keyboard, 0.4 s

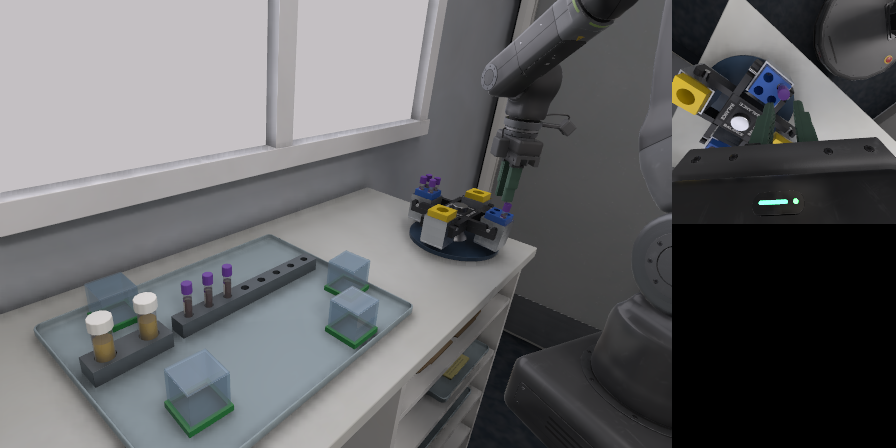R 375 287 837, 0 100 -1, 6 -1 -100, 22. Base. Camera 1264, 3 42 91, 100 -8 0

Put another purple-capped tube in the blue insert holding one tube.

> a73 r12 s35 z3
